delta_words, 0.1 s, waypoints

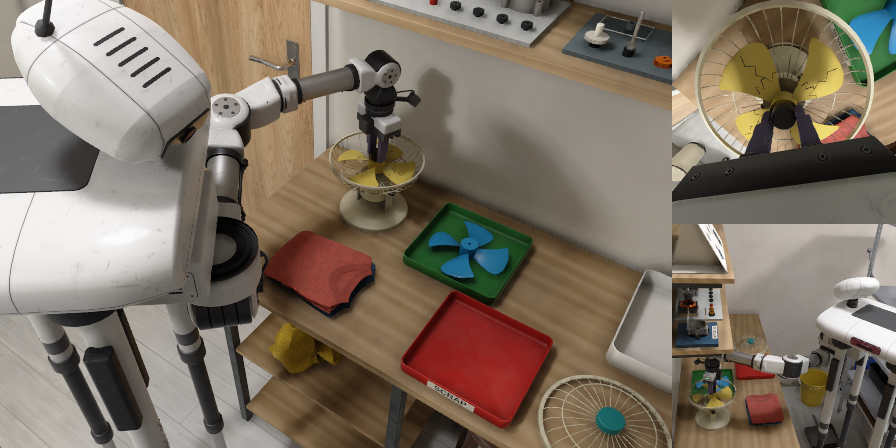R 102 875 1177, 0 100 1, 53 1 -85, 31. Base. Camera 1059, 0 69 73, 100 0 0

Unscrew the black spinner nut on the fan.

R right 1 down 1 away 2 tipnear 1 ccw 39 close 31 B500500500
